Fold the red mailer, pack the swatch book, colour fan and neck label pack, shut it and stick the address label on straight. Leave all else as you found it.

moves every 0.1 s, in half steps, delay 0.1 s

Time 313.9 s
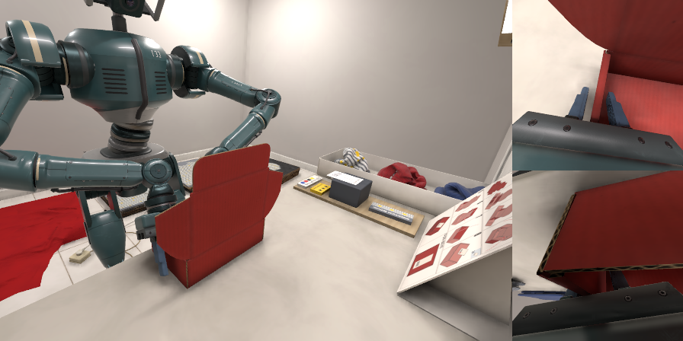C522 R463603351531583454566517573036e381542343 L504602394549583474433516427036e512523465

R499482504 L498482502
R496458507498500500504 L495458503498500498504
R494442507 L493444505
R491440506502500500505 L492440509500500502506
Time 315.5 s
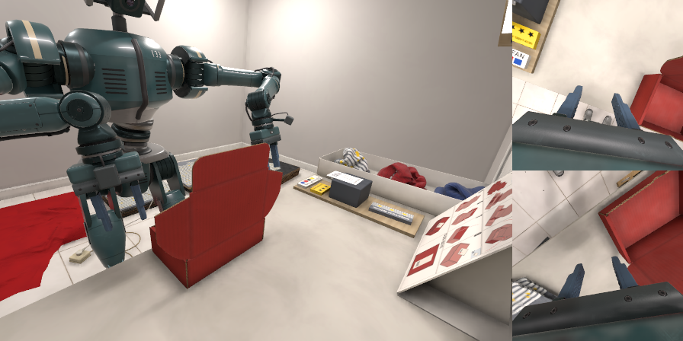C522 R441573349522597494587483547051e357527333 L520570433527594481447498415055e513504517

R473492482524526501500 L561488578504484503500
R475492484525526499500 L563488581504484503500
R475492484525528499500 L563488581502484502500
R473492482524528501500 L558488574502486502505
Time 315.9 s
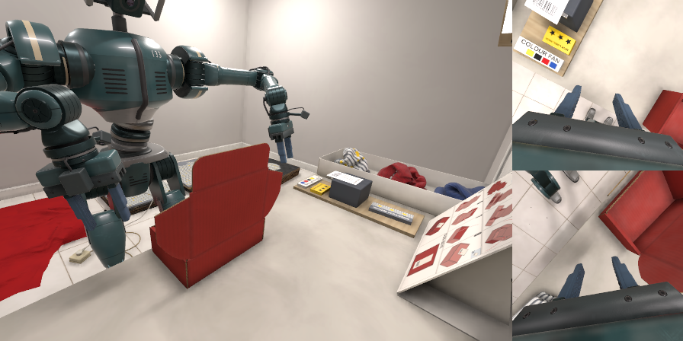C522 R436570346523597509594476524051e349526334 L534567451527595486458499409059e506503531

R473490482524526501500 L536494544502492502500
R475492483524526501500 L513498515
R475492483524526501500 L502500500
R475490484522526501500
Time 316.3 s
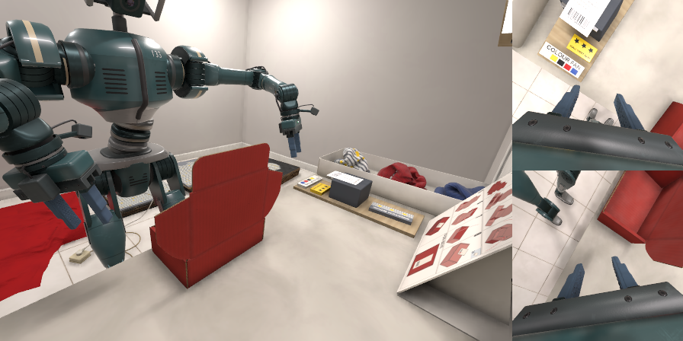C522 R430569342525594522597475499051e341524335 L542565461526596488464498407064e502503537

R473492484522526501500
R473492484525526499500
R473492482525526499500
R475490483524526501500
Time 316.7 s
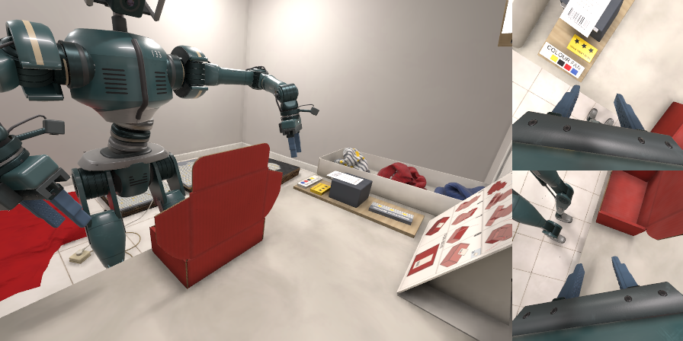C522 R424567338530589533594477475051e334521337 L542565461526596488464499407064e502503537

R475490484524528501500
R477492485522526501500
R486496491515514499500
R495500497
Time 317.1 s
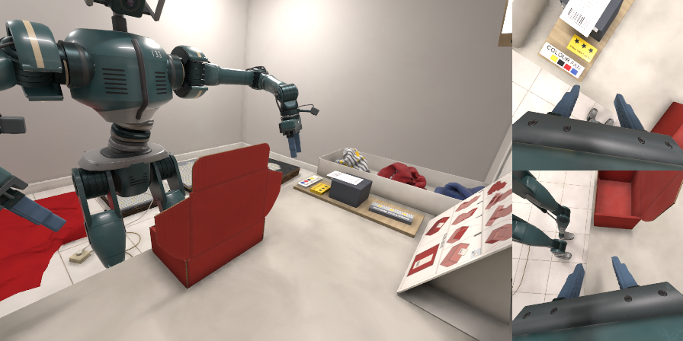C522 R419564334538583541587484453051e328518339 L542565461526596488464499407064e502503537

hold
R500500500
hold
B499503496
B498507489
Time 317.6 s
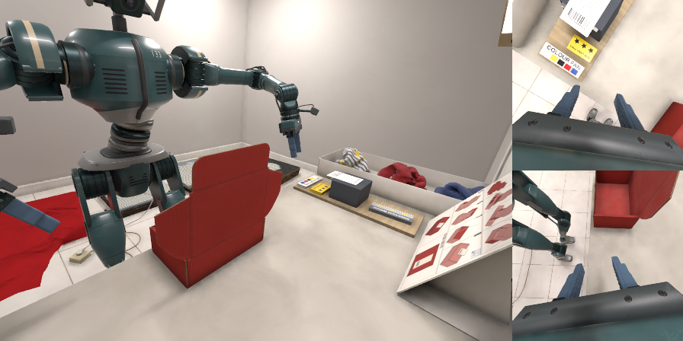C522 R418564334539582543586485451051e327518339 L542565461526596489464499407064e502503537

B496513481
B494518474
B493522467
B493526461
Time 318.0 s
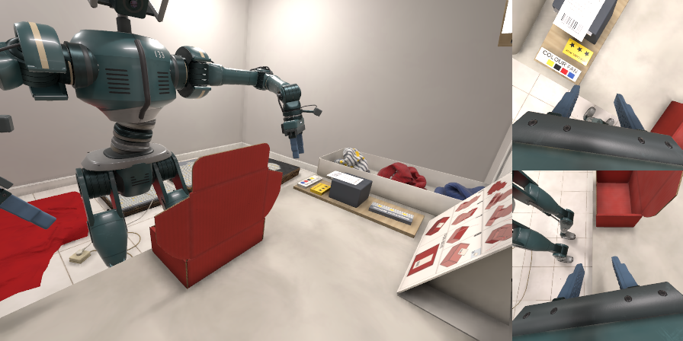C522 R415564336540582541584485448051e323518348 L544565458526596488460499408064e509503536

B492529455
B491532451
B490534448
B490536446
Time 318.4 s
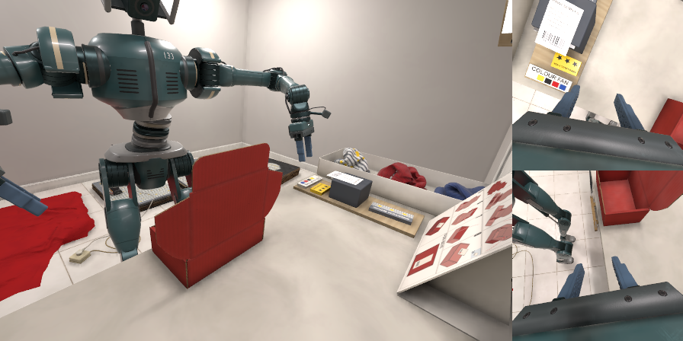C522 R404564347546582535575485436051e316518369 L550565449523596484447499415064e525503531

B490537444
B490537444
B490536445
B490535448
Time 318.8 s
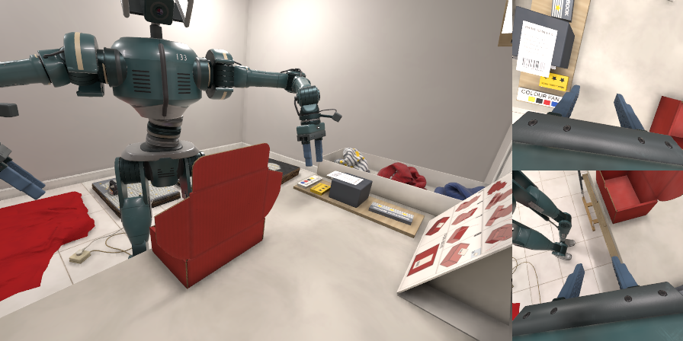C522 R394564361551582527563485424051e310518398 L554565437520596480434499425064e544503522

B491533451
B492529456
B493526460
B493522467
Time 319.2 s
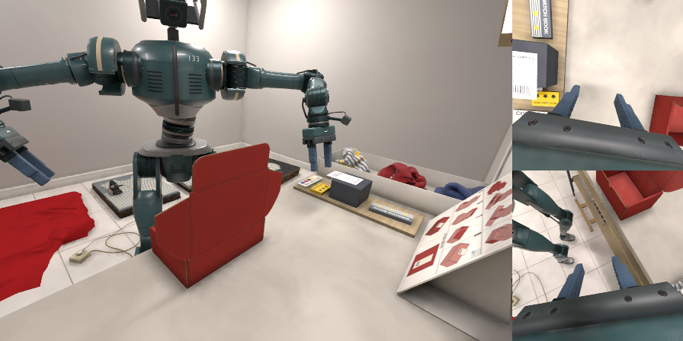C522 R387564375555582518551485415051e310518424 L557565426517596477423499436064e559503512

B494517473
B496512481
B498508488
hold
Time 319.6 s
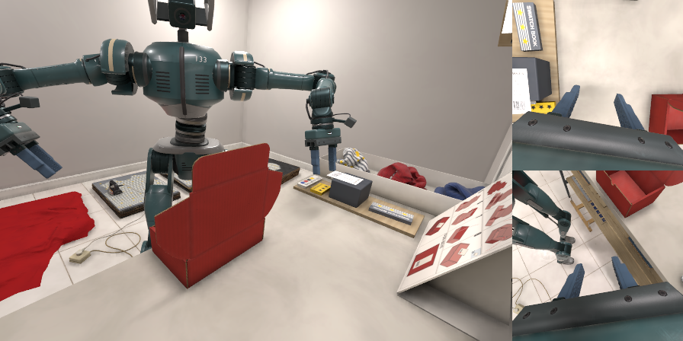C522 R383564384556582514544485411051e311518439 L558565419515596476418499443064e567503505

hold
hold
hold
hold
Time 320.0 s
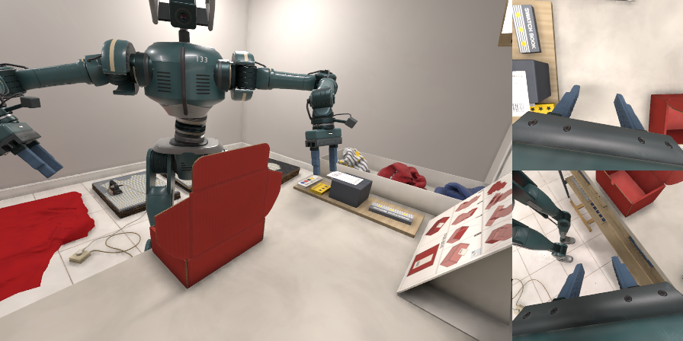C522 R383564384556582513543485411051e311518440 L558565418515596476418499443064e568503504

L493502503
L457510509500498500500
L420520520502494500500
L403524525502492500500
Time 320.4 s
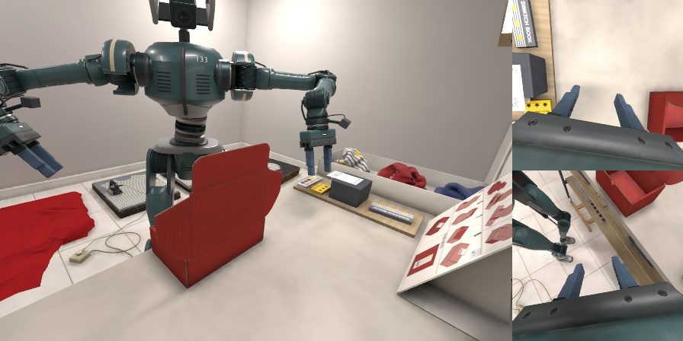C522 R383564384556582513543485411051e311518440 L551567420515596476418499442064e568503504

L402526527502492500500
L401526526502494502500
L413526527502494502500
L474522527502490502500
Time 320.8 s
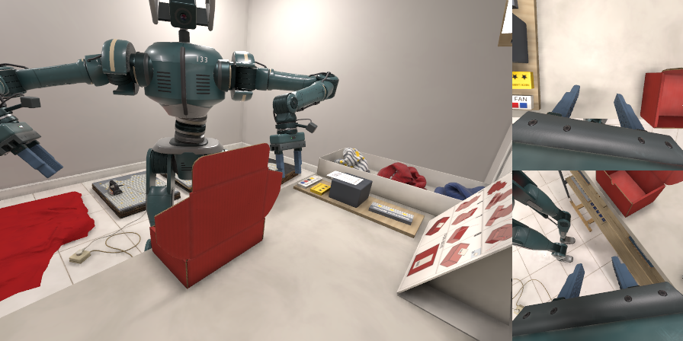C522 R383564384556582513543485411051e311518440 L530572426516596478421499438064e568505496

L542516525504486503500
L584510520504488503500
L600502511502492502503
L605498506502492500500
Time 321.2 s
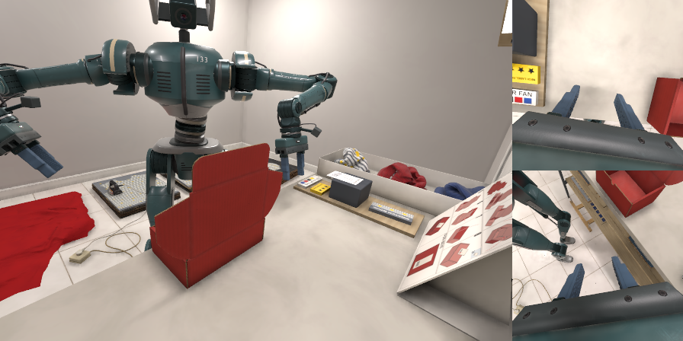C522 R383564384556582513543485411051e311518440 L540575430516597481427499432064e568505502

L605498506502492500500
L603498505500494500500
L605496506500494500500
L605498506502494500500
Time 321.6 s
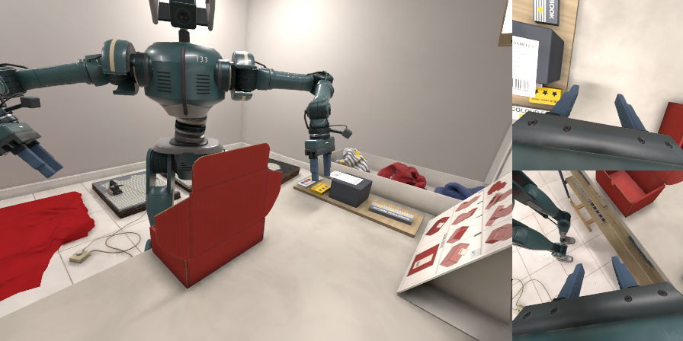C522 R383564384556582513543485411051e311518440 L563575431516597483431499428067e567504512

L603498505502492500504
L603498505502492500500
L603498505502494500504
L604496503500494500500
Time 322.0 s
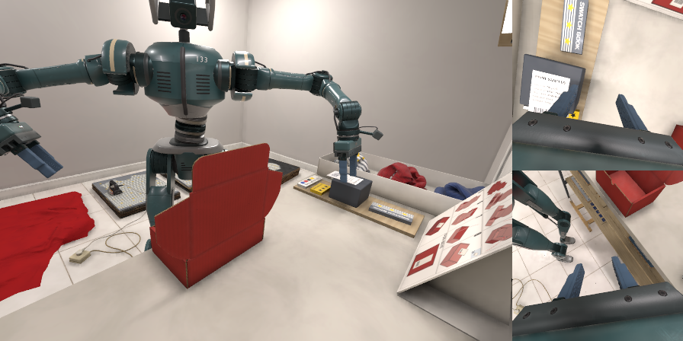C522 R383564384556582513543485411051e311518440 L586574433516598485435499424071e567503513

L604496503500494500500
L603498505502494500500
L595498506502494498503
L560498505
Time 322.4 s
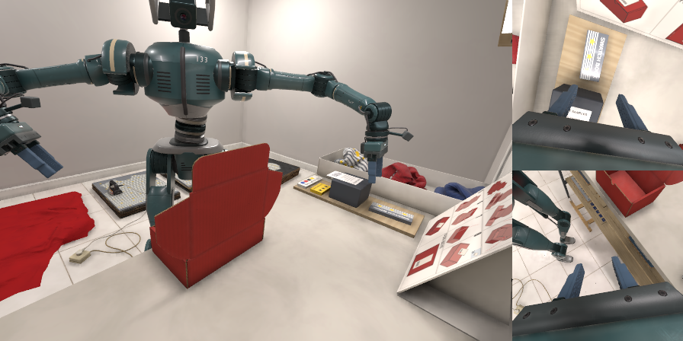C522 R383564384556582513543485411051e311518440 L608574434516598487438499421074e568504508

hold
hold
L500500500500498500500
hold
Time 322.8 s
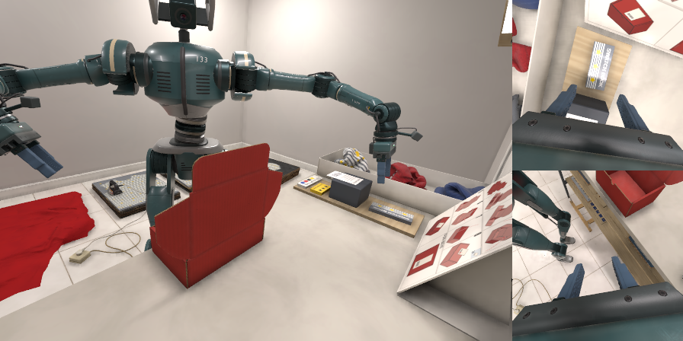C522 R383564384556582513543485411051e311518440 L613574434517598487439500421074e568505505

hold
L508536491
L516572483
L518590481
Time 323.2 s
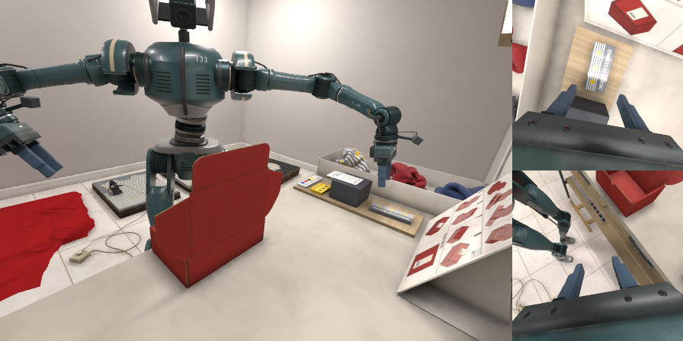C522 R383564384556582513543485411051e311518440 L614579433516598487440500420074e568505503

L517586487
L512570492
L509552494
L507538495
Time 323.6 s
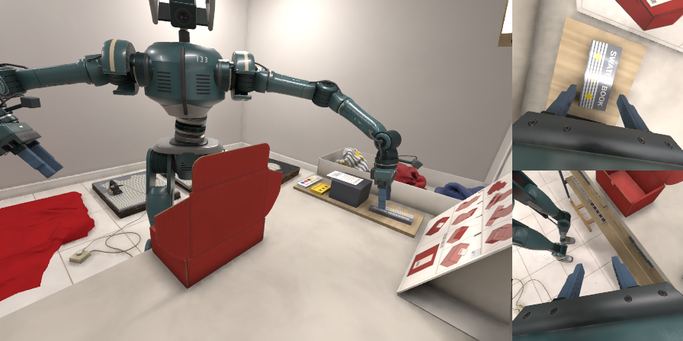C522 R383564384556582513543485411051e311518440 L618596430516598488440500420074e567512492

L505530495
L503516496
hold
hold
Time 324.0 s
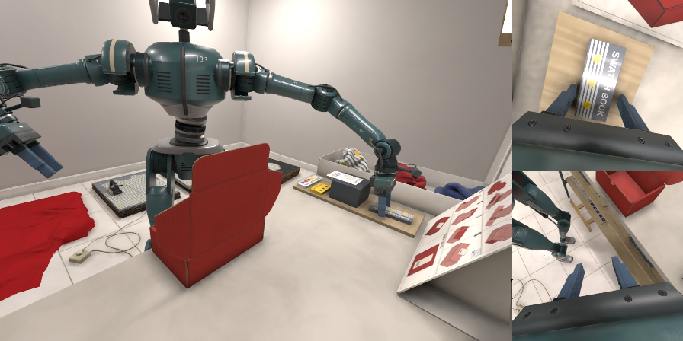C522 R383564384556582513543485411051e311518440 L619601429516598487440500420074e566516488

L500498502500500498497
L500500502500500500497
L500500500500500500497
hold
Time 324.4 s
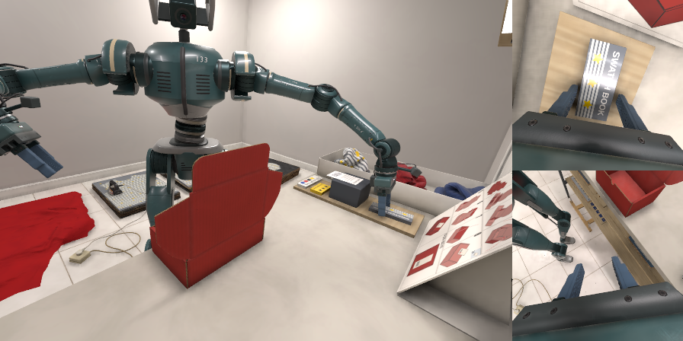C522 R383564384556582513543485411051e311518440 L619601429516598487440500420068e566515488

L500500500500500500497
hold
L500500500500500500497
hold
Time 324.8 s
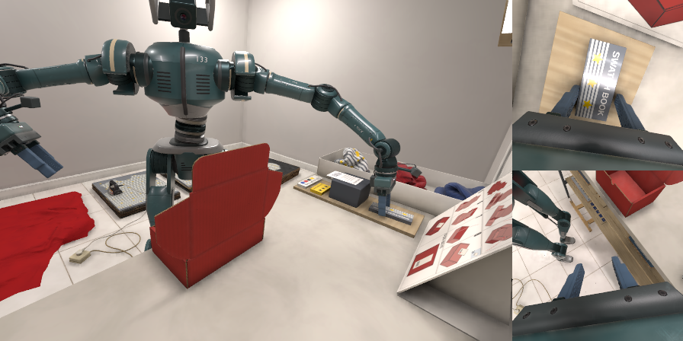C522 R383564384556582513543485411051e311518440 L619601429517598487440500420062e566515488

L500500500500500500497
hold
L500500500500500500497
hold
L500500500500500500497
hold
L500500500500500500497
L500500500500500500497
L500500500500500500497
L500500500500500500497
L500500500500500500497
L500496500500500500497
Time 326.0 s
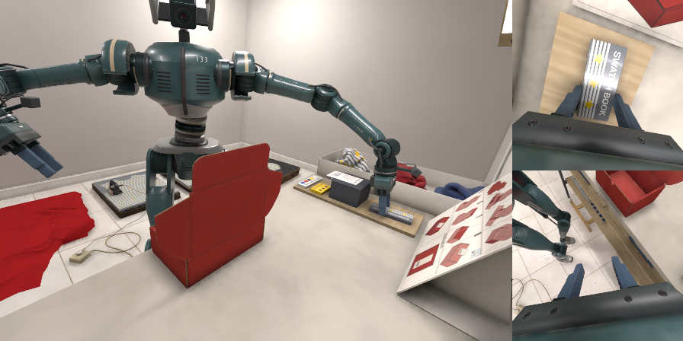C522 R383564384556582513543485411051e311518440 L619601429516598487439500420058e566515488

L497478504500500500497
L492456507500500500497
L488430508500500500497
L483410511500500500497
